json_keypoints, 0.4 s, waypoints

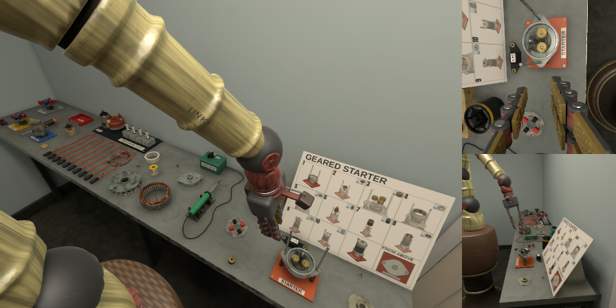R 402 -221 227, 26 -15 -96, -97 -5 -25, 31. Base. Camera 40 -297 710, 69 41 -60, 52 -85 2
{"arm": {"points": [371.4, -202.8, 341.6, 426.7, -219.5, 233.3, 377.5, -221.9, 220.6]}, "base": [0.0, 0.0, 0.000]}

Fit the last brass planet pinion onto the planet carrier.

{"arm": {"points": [359.0, -122.6, 260.0, 398.4, -126.6, 143.5, 343.8, -128.4, 138.0]}, "base": [-0.1, 0.2, 0.000]}
